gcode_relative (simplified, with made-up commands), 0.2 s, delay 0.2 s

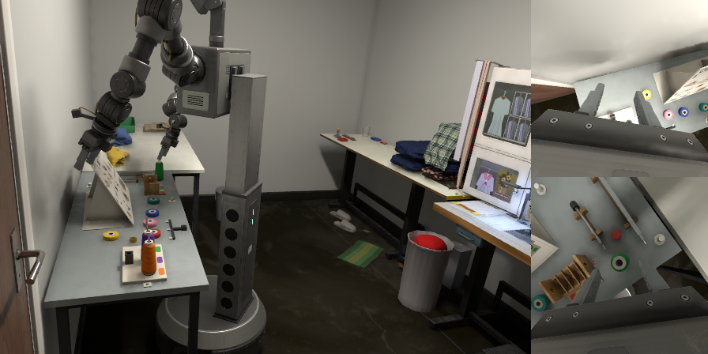R 411 -163 139, 38 9 -92, 23 -97 0, 68. L 152 674 354, 49 9 -87, 18 -98 0, 53. Base. Camera -730 1635 750, 28 -91 -31, -94 -32 9

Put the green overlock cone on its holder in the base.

T1 G91 G1 X6.4 Y2.2 Z-15.8 A0.0 B0.0 C0.0 S59.9
